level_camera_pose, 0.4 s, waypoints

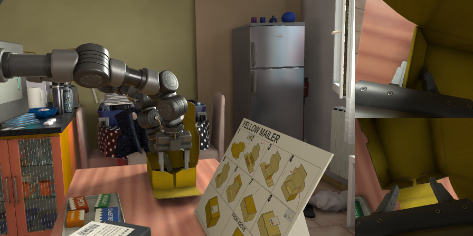R -23 340 1162, -2 98 18, 99 -1 16, 72. L -49 403 1380, 32 95 5, 15 1 -99, 33. Base. Camera 420, -1 15 99, 100 4 0
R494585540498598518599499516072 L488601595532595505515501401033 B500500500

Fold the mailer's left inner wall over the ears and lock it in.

R494588540497599517599500516072 L488601596532595505515501401023
